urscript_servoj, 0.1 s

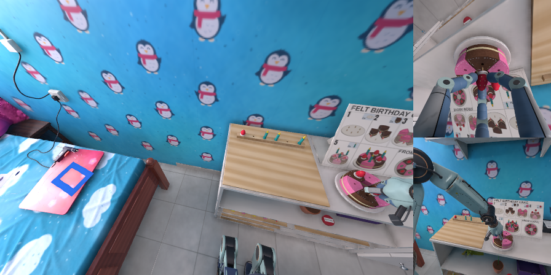R joints 47 10 120 49 20 -119, 358 -348 107, 41 -24 -88, 81 54 23, 21, tips 0 -18 146, 16 9 146, -16 9 146. Torso joints 149. Base. Camera 58 226 615, 63 14 -77, 21 -98 0
servoj([0.8277, 0.1722, 2.1014, 0.8530, 0.3548, -2.0749])
rq_move(217)
set_thumb([0.000, -0.018, 0.146])
set_index([0.016, 0.009, 0.146])
set_middle([-0.016, 0.009, 0.146])
set_torso([0.149])
set_base([0.000, 0.000, 0.0000])

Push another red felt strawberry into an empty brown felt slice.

servoj([0.8199, 0.1781, 2.1173, 0.9012, 0.3242, -2.1209])
rq_move(244)
set_thumb([0.000, -0.015, 0.145])
set_index([0.012, 0.007, 0.144])
set_middle([-0.013, 0.007, 0.145])
set_base([0.000, 0.000, -0.0001])
